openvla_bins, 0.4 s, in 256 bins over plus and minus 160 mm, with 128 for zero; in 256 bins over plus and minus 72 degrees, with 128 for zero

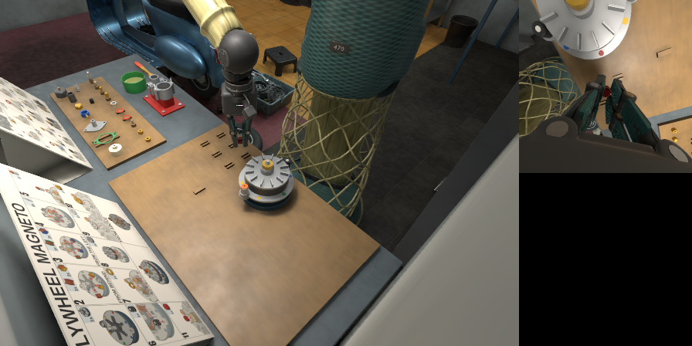R -52 -98 814, -3 67 74, -100 4 -8, 12. Base. Camera 655, 3 -67 -74

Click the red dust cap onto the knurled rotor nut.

173 152 65 128 121 121 0 128 128 128
